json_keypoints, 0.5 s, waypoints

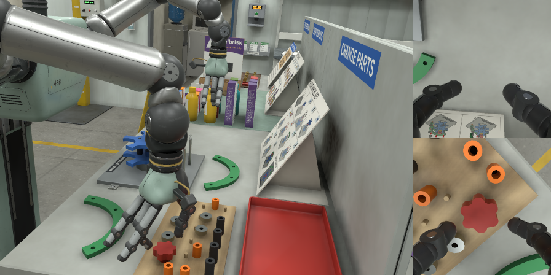R 544 -411 64, -1 0 -100, -68 -74 1, 51, tips 0 -35 145, 23 97 134, 0 33 146, -23 102 129. L 539 265 175, 0 -1 -100, 0 100 -1, 41, tips 0 30 145, 23 -102 129, 0 -28 146, -23 -100 131. Base. Camera 704 -1021 495, -13 93 -34, 98 16 6
{"right": {"points": [544.7, -410.7, 184.1, 567.9, -385.0, 63.9, 519.8, -437.2, 64.4], "thumb": [0.0, -35.2, 144.8], "index": [23.0, 97.1, 134.0], "middle": [0.0, 33.5, 146.5], "ring": [-23.0, 102.4, 129.5]}, "left": {"points": [538.9, 266.5, 294.7, 538.9, 295.6, 174.4, 539.0, 235.0, 175.0], "thumb": [0.0, 30.2, 144.9], "index": [23.0, -102.1, 129.4], "middle": [0.0, -28.1, 146.4], "ring": [-23.0, -100.5, 131.1]}, "base": [0.0, 0.0, 0.000]}

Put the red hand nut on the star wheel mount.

{"right": {"points": [548.9, -410.2, 162.6, 570.0, -386.2, 42.4, 525.9, -435.0, 42.8], "thumb": [0.0, -31.7, 144.8], "index": [23.0, 102.4, 128.9], "middle": [0.0, 30.0, 146.4], "ring": [-23.0, 101.6, 129.3]}, "left": {"points": [538.9, 266.3, 294.8, 538.8, 295.8, 174.5, 539.0, 234.5, 175.1], "thumb": [0.0, 30.4, 145.2], "index": [23.0, -101.5, 129.7], "middle": [0.0, -28.4, 146.3], "ring": [-23.0, -103.6, 128.0]}}
